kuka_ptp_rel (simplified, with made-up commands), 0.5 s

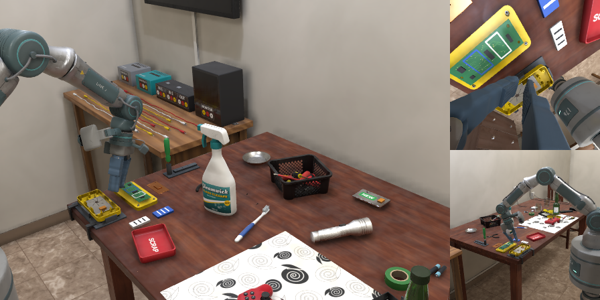R joints 31 47 86 0 68 -112, 488 -280 72, -31 19 -93, -93 13 34, 14. Torso joints 109. Base. Camera -770 -752 780, 90 9 -42, 8 -100 -5

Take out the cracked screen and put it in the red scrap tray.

PTP_REL {A1 -7.12, A2 -6.85, A3 14.85, A4 -16.42, A5 -9.32, A6 -21.58}
